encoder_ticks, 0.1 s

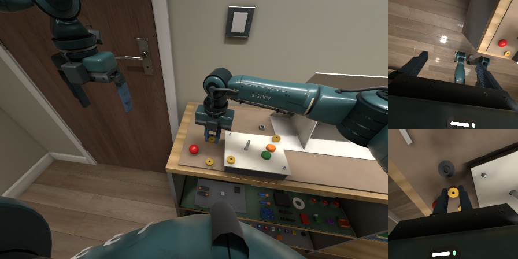R joints 88 10 -92 81 -91 88 -102, 474 10 48, -1 0 -100, -13 -99 1, 24. L joints -23 130 33 111 125 -80 38, 394 289 217, 0 0 -100, 0 -100 0, 110. Torso joints 306. Base. Camera 110 13 438, 71 12 -69, 16 -99 0
3050,2167,1001,2973,1009,3047,890,24,1782,3533,2419,3315,3475,1141,2478,110,306,0,0,2048

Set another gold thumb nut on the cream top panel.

3090,2181,1029,2977,1042,3087,847,19,1782,3533,2419,3315,3475,1141,2478,110,306,0,0,2048
